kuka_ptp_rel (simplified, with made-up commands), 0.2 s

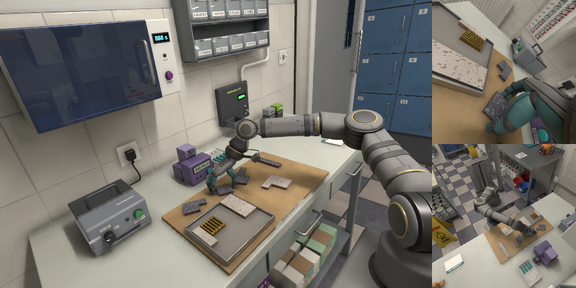R joints 53 71 85 85 -49 56 -39, 560 51 25, 0 0 -100, 47 88 0, 57, tips 13 4 105, 17 74 105, 4 75 105. Torso joints 498. Base. Camera 61 484 494, 69 -59 -41, -69 -72 -13

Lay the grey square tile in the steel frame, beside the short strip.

GRIP(60.9)
